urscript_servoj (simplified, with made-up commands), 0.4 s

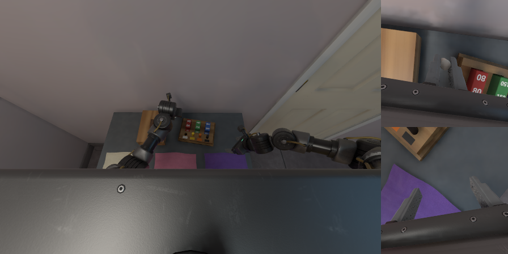R joints 34 54 -82 114 -29 -39 69, 376 -239 888, 30 30 -90, 71 -71 0, 88. L joints 16 -3 -26 82 16 -73 4, 574 100 895, 42 -5 -91, -11 -99 0, 15. Torso joints 945. Base. Head 0 63. Camera 114 0 1620, 45 0 -89, 0 -100 0
right: servoj([0.5880, 0.9372, -1.4341, 1.9825, -0.5013, -0.6772, 1.2002])
right: rq_move(51)
left: servoj([0.2747, -0.0566, -0.4538, 1.4247, 0.2766, -1.2720, 0.0759])
left: rq_move(220)
set_torso([0.945])
set_base([0.000, 0.000, 0.0000])
set_head([0.0008, 1.0989])

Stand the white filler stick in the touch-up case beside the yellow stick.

left: servoj([0.1825, 0.0140, -0.7234, 1.6100, 0.4235, -1.3376, 0.1333])
left: rq_move(233)
set_base([0.000, 0.000, -0.0002])
